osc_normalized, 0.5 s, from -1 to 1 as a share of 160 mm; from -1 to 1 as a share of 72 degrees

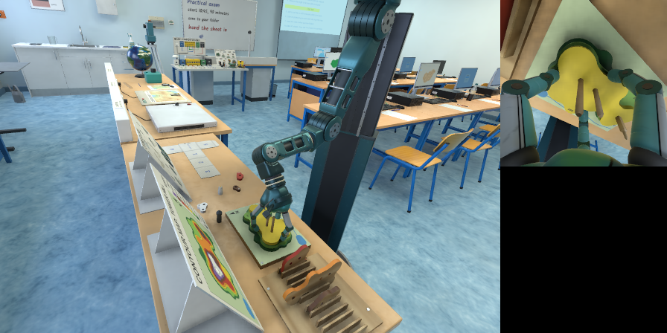R 452 -75 853, -1 0 -100, -37 -93 1, 87, tips 0 -51 152, 44 25 152, -47 27 152. Base. Camera 1022 147 1407, -76 -43 -49, -53 85 7

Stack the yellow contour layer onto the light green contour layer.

[0.000, 0.000, 0.000, 0.000, 0.000, 0.000, -0.42, 0.000, -0.116, 0.005, 0.120, 0.046, 0.007, -0.127, 0.080, 0.007, 0.000, 0.000, 0.000]
